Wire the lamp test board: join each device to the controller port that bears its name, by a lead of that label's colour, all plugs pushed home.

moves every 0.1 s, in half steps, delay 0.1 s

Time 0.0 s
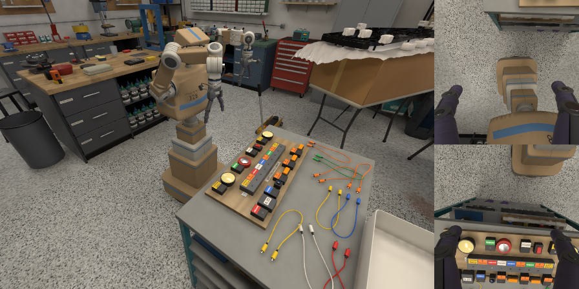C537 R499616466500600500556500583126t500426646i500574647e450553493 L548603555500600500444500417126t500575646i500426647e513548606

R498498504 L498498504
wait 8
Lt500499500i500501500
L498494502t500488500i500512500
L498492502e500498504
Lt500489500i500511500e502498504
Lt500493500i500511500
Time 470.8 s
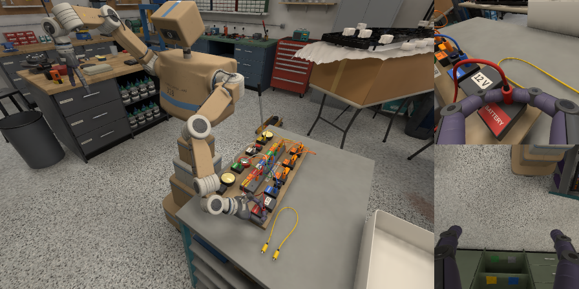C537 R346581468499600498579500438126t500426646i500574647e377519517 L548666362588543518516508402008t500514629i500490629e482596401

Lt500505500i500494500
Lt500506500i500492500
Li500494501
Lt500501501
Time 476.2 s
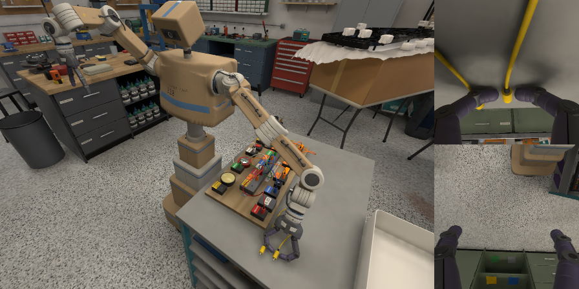C537 R346581468499600498579500438126t500426646i500574647e377520516 L552679326465582455579500439018t500517630i500483630e550595396

Lt500497500i500505500
Li500505500
Lt500502500i500501500
Lt500495496i500511493
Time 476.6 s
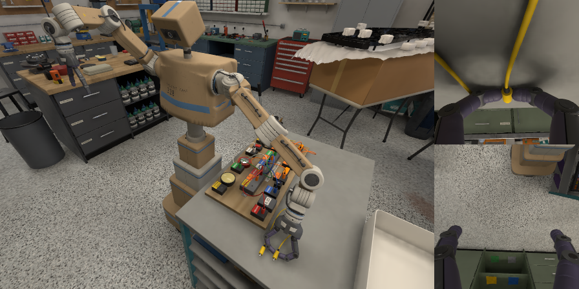C537 R346581468499600498579500438126t500426646i500574647e377520517 L552679325465582454579500439011t500514630i500487631e550595396

Lt500487491i500521485
L500494504t500481487i500527478
L499476506500500500500t500484490i500524483
L497454506i500523483e478470480
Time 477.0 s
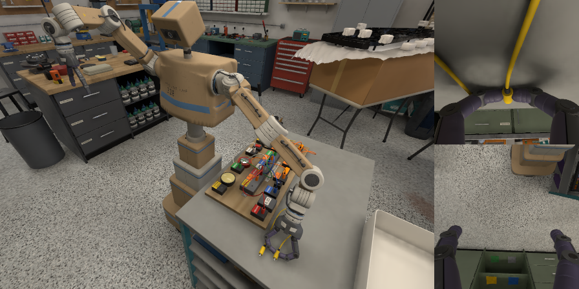C537 R346581468499600498579500438126t500426646i500574647e377520517 L552679326465582455579500439009t500514628i500489629e550595396

L496442504t500488493i500519488e472464481
L498442504t500492495i500514491e476462486
L500462504t500490494i500516490e489480493
L500482504t500491494
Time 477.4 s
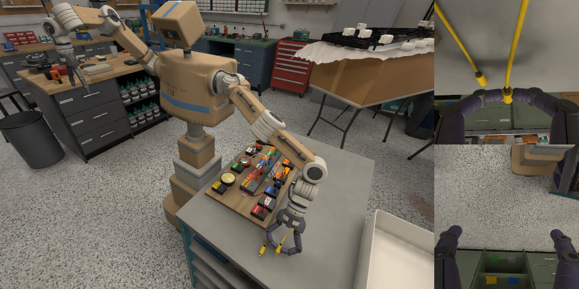C537 R346581468499600498579500438126t500426646i500574647e377520517 L552669326465582454580500439009t500514629i500489629e545587392

Lt500493496i500512493
hold
L496492504
L497470508505500493500
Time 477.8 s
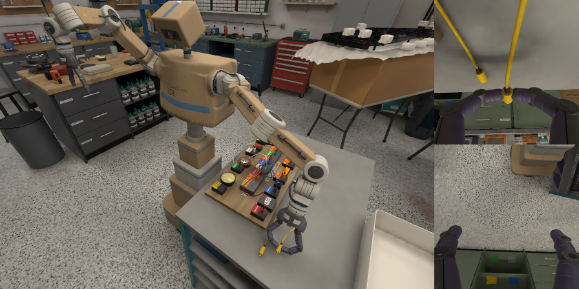C537 R346581468498600498579500438126t500426646i500574647e377520517 L552668326465582455579500439009t500514629i500489630e544586392

L495442511512502483500
L493414513521504474500t500492495i500513492
L491398515527504465500t500490494i500516489
L492394525532504461500t500488493i500519487e438412498
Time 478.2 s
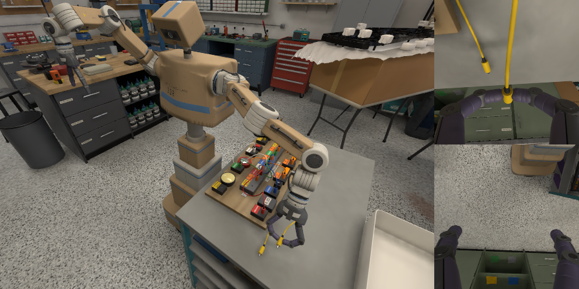C537 R346581468498600498579500438126t500426646i500574647e377520517 L552656327476590464578496438009t500514629i500489629e536576389

L492398539536506456500t500486491i500522484e438410506
L492410555538506456500t500484489i500524481e437426510
L489426569540506456500t500483488i500526479e429442513
L486448582542506458500e423462516
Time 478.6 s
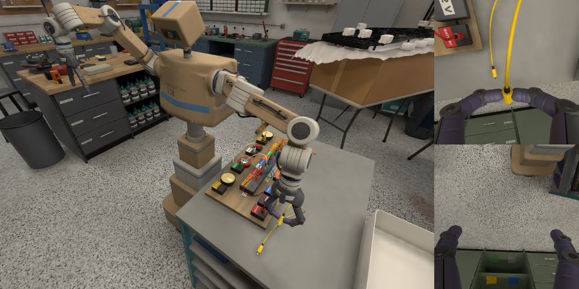C537 R346581468498600498579500438126t500426646i500574647e377519517 L551637336504599488574489433009t500514629i500489629e522559390

L485468590542506460500t500480487i500529478e419480516
L486484596544506459500
L486494600546506459500
L486500602546506459500
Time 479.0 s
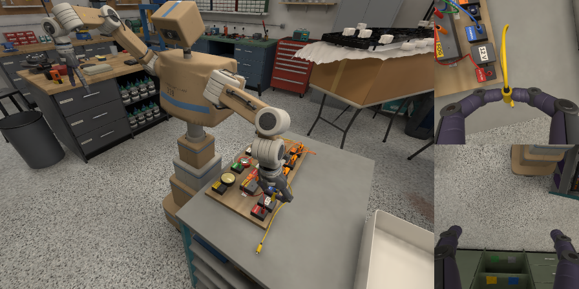C537 R346581468498600498579500438126t500426646i500574647e377520517 L549631354531594515568489427008t500513629i500488630e505554393

L487502604546504461500i500530476e421544518
L487504610546502463500e424548524
L487510610545502465500e432556527
L487522608541502470500e434570527
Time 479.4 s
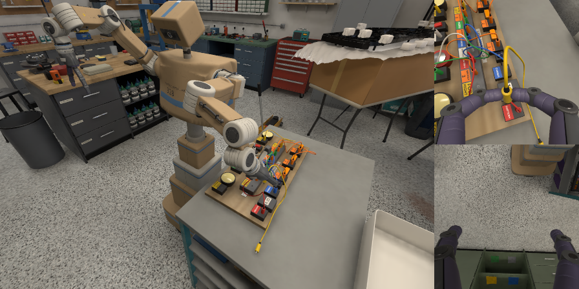C537 R346581468499600498579500438126t500426646i500574647e377519517 L546632375554574540563495423008t500513630i500489631e487563397

L488534602536502474500
L493540573520500484500
L496542543
L500526518t500483487i500527478
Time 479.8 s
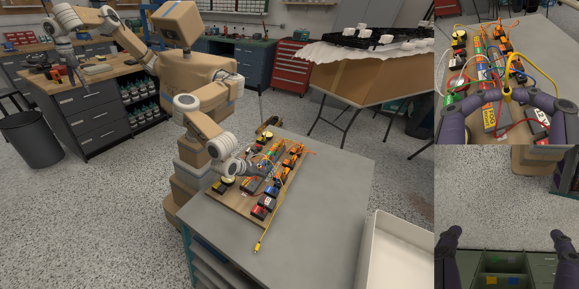C537 R346581468499600498579500438126t500426646i500574647e377519517 L544639393565556552562501422008t500513630i500489631e475577404

L501508508t500486490i500524483
Lt500489493i500519488
Lt500491495i500515491
L500502502
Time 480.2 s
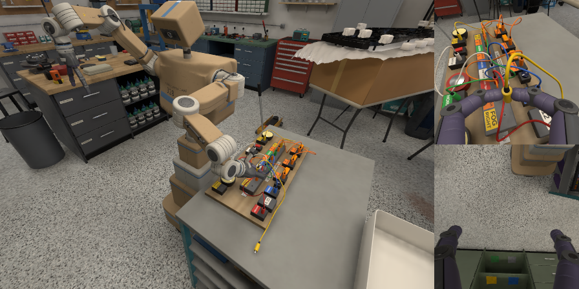C537 R346581468499600498579500438126t500426646i500574647e377519517 L544641394565555552563501422008t500513630i500489631e474579404

L500520502502500502500i500515490
L500542504
L500562504
L500570504
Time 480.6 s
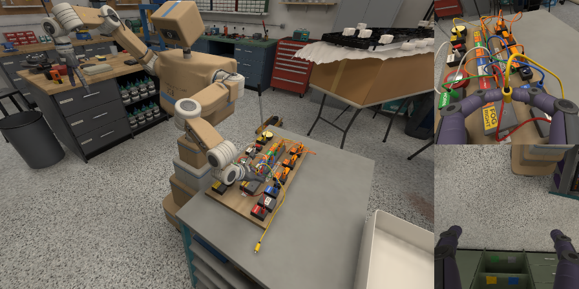C537 R346581468499600498579500438126t500426646i500574647e377519517 L544648394564555553563503422008t500513630i500489631e476581403

L500562504t500490493i500517489
L501548506t500487492i500521487
L500524504i500520487
Lt500490494i500516490
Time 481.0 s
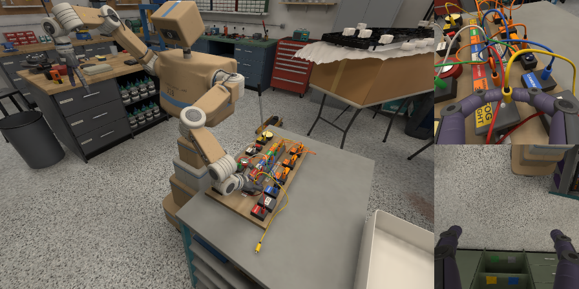C537 R346581468499600498579500438126t500426646i500574647e377519517 L544660394564555553563503422008t500513630i500489631e479588401

L500498502
hold
hold
L499496506
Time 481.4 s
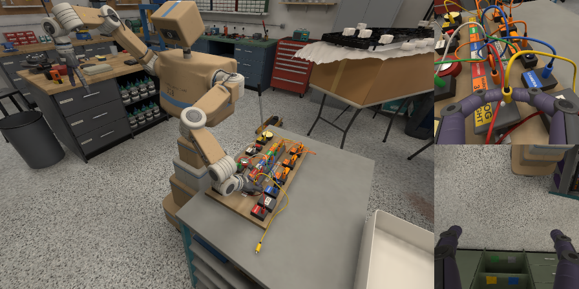C537 R346581468499600498579500438126t500426646i500574647e377519517 L544660394564555553563502422008t500513630i500489631e480589401

L497498506
L495498509
L495498509
L495498509
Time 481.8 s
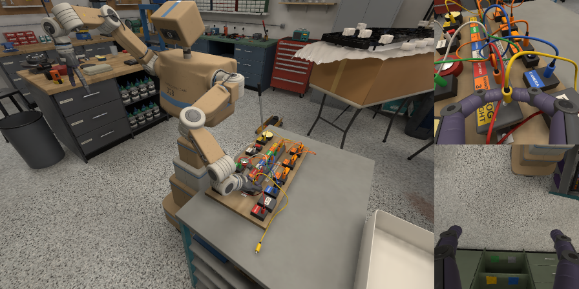C537 R346581468499600498579500438126t500426646i500574647e377519517 L543660395564555553563502422008t500513630i500489631e479589402

L495500507
L496502504
L498502504
L500502504
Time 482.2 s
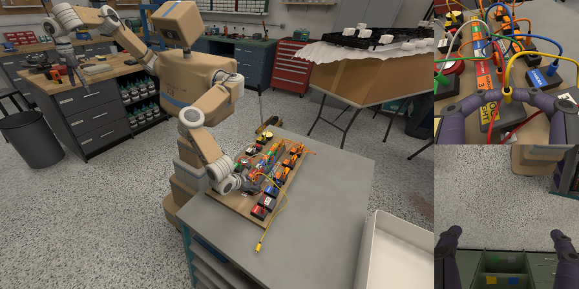C537 R346581468499600498579500438126t500426646i500574647e377519517 L542661396564555553562502422008t500513630i500489631e478589402

L500502502
L500502502
L500504504
L500504504t500489493i500518489
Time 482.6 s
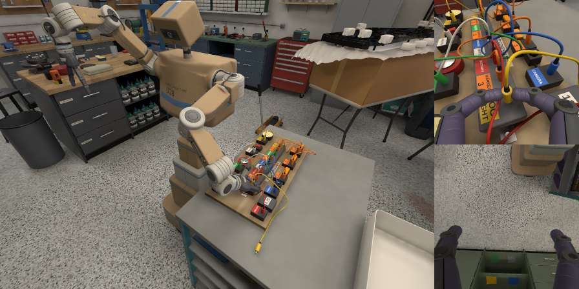C537 R346581468499600498579500438126t500426646i500574647e377519517 L542662396564555553562502422008t500513630i500489631e478589402

L500504504t500487492i500521487
L500506504t500485490i500523484
L500506504t500483489i500526481
L500508504t500481487i500528478
